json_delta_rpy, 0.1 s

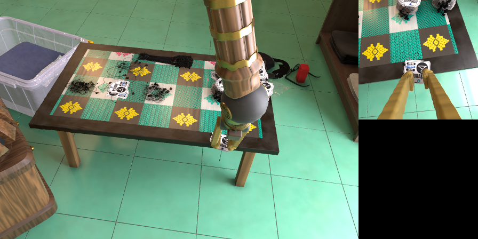R 752 -525 33, 31 31 -90, 70 -71 0, 23. Camera 237 -897 737, 47 53 -71, 78 -63 4

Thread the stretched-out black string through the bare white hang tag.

{}
